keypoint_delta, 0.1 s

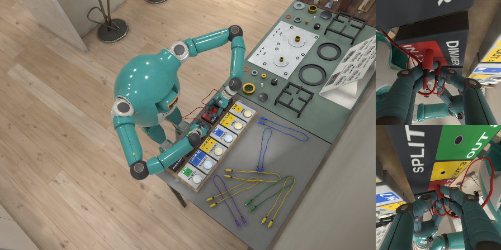R -113 1424 781, 13 65 75, -90 -25 37, 3, tips 0 -9 144, 12 11 147, -12 10 146. L -66 1427 841, -65 67 -35, 53 7 -85, 3, tips 0 11 145, 12 -9 146, -12 -11 147. Base. Camera 1475, -12 87 48, 99 13 0

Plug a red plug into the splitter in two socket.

R500507500496501502504503498t500515493i500484494m500487495 L499508499497500505501501497t500484492i500513495m500514494 B500500500
